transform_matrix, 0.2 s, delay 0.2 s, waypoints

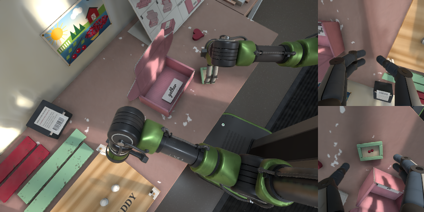R 392 -128 75, 1 -1 -100, -48 88 -1, 102, tips 0 -60 145, 12 59 147, -12 59 147. L 519 293 139, 12 -22 -97, 9 97 -21, 24, tips 0 21 145, 12 -20 146, -12 -20 147. Base. Camera 358 321 826, 18 -27 -95, -89 -46 -3
right matrix: -0.876 -0.483 0.006 0.392 -0.483 0.876 -0.007 -0.128 -0.002 -0.010 -1.000 0.075; gripper: 0.102; thumb: 0.000 -0.060 0.145; index: 0.012 0.059 0.147; middle: -0.012 0.059 0.147
left matrix: -0.988 0.089 0.123 0.519 0.060 0.974 -0.219 0.293 -0.139 -0.209 -0.968 0.139; gripper: 0.024; thumb: 0.000 0.021 0.145; index: 0.012 -0.020 0.146; middle: -0.012 -0.020 0.147
base: 0.000 0.000 0.000

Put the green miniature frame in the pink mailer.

right matrix: -0.860 -0.511 -0.001 0.381 -0.511 0.860 -0.002 -0.137 0.001 -0.001 -1.000 0.049
left matrix: -0.989 0.088 0.122 0.519 0.060 0.974 -0.219 0.294 -0.139 -0.209 -0.968 0.139; thumb: 0.000 0.022 0.145
base: -0.001 0.001 0.000
